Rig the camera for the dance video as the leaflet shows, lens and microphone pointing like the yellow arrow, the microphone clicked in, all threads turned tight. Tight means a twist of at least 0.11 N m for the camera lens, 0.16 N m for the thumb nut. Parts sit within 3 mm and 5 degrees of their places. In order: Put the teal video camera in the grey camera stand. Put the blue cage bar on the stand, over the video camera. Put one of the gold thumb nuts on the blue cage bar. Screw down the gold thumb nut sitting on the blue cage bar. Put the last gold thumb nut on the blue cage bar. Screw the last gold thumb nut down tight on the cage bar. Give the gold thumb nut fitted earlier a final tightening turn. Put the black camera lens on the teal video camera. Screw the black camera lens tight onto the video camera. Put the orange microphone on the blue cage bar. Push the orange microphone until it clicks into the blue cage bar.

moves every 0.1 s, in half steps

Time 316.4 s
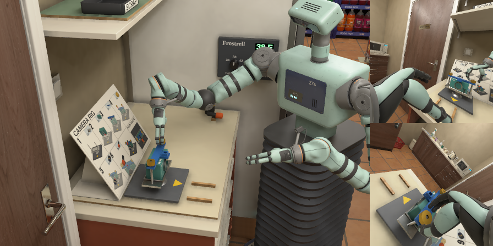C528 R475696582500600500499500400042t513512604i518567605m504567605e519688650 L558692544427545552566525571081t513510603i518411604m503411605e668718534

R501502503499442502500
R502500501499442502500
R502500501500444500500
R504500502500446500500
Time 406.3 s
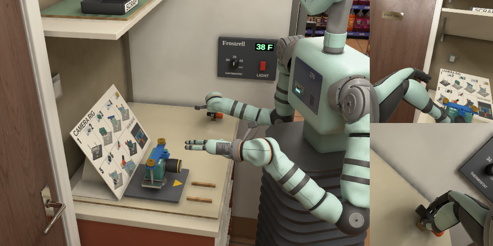C528 R531727692499594533521468592014t513525604i517552605m503552605e597699628 L511664519458545579590525535081t513510603i518411604m503411605e607687462

R503476500t504530486e501500506
R503466500
R501464498
R501468498
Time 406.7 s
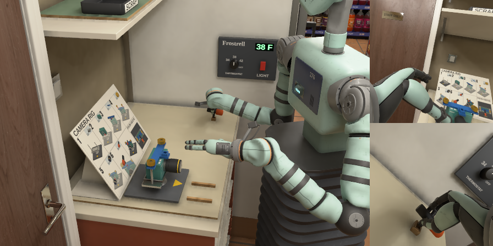C528 R532721692498594533521468592013t514525604i517552605m502551606e596699628 L511664519458545579590525535081t513510603i518411604m503411605e607687462

R502476501
R502486501
hold
hold
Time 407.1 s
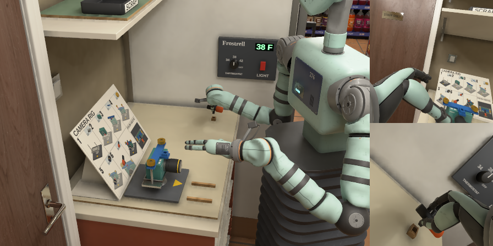C528 R531718692498594533521468592013t514525604i517552605m502551606e596699628 L511664519458545579590525535081t513510603i518411604m503411605e607687462

Rt501530486i499482492
B502505496
B505514490
B508524484
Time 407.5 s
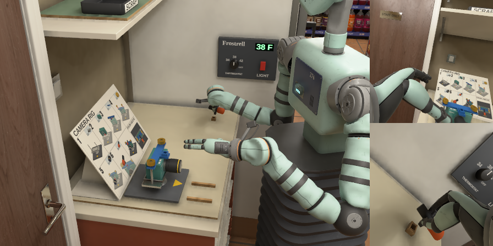C528 R534719691499595533523468592013t514525604i513552604m502550605e596699625 L509664518459545579591525533081t513510603i518411604m503411605e606687459

B511533479
B515542473
B518549468
Rt500530486i504481492 B520555464
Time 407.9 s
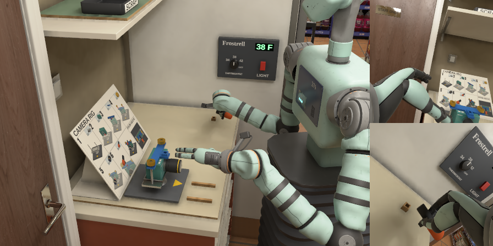C528 R542718675502594533531468589013t514525604i513552604m502550605e598700608 L503664505466544583594525525081t513510603i518411604m503411605e595687441

B521558461
B522561459
Rt500530486i496484493 B523562458
Rt503531486i494488495m501487494 B523561459
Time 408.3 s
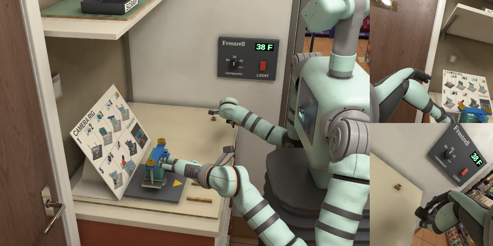C528 R552718655506594533542468585013t509524604i522548604m503552606e599699581 L491664492477545587596525512081t513510603i518411604m503411605e574687416

B522559461
Rt507531486i496487494 B520555463
B518550467
B515543472
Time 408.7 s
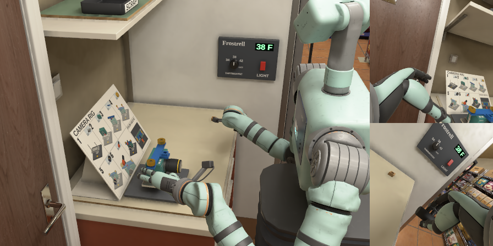C528 R557718635510594532551467580014t509525604i519550604m503552606e597699557 L479665479487544589597525502081t513510603i518411604m503411605e553687396

Rt508531486i498485494 B512535477
B509527482
B506517488
B503507495
